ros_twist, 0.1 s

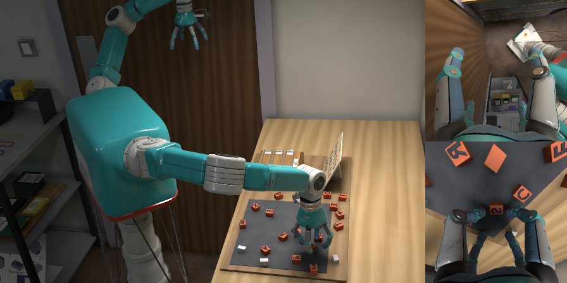R 380 -564 54, -1 -8 -100, 64 -77 6, 51, tips 0 -32 123, 32 0 123, 0 32 123, -32 0 123. L 419 301 419, 0 0 -100, 0 -100 0, 126, tips 0 73 123, 73 0 123, 0 -73 123, -73 0 123. Base. Camera -295 -1533 1092, 33 80 -50, 89 -44 -11

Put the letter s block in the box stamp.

right_twist: {linear: {x: 0.005, y: 0.001, z: -0.050}, angular: {x: 0.00, y: 0.00, z: 0.00}}
right_gripper: {position: 0.051}
right_thumb: {thumb_x: 0.000, thumb_y: 0.000, thumb_z: 0.000}
right_index: {index_x: 0.000, index_y: 0.000, index_z: 0.000}
right_middle: {middle_x: 0.000, middle_y: 0.000, middle_z: 0.000}
right_ring: {ring_x: 0.000, ring_y: 0.000, ring_z: 0.000}
left_twist: {linear: {x: 0.000, y: 0.000, z: 0.000}, angular: {x: 0.00, y: 0.00, z: 0.00}}
left_gripper: {position: 0.126}
left_thumb: {thumb_x: 0.000, thumb_y: 0.000, thumb_z: 0.000}
left_index: {index_x: 0.000, index_y: 0.000, index_z: 0.000}
left_middle: {middle_x: 0.000, middle_y: 0.000, middle_z: 0.000}
left_ring: {ring_x: 0.000, ring_y: 0.000, ring_z: 0.000}
cmd_vel: {linear: {x: 0.000, y: 0.000}, angular: {z: 0.00}}
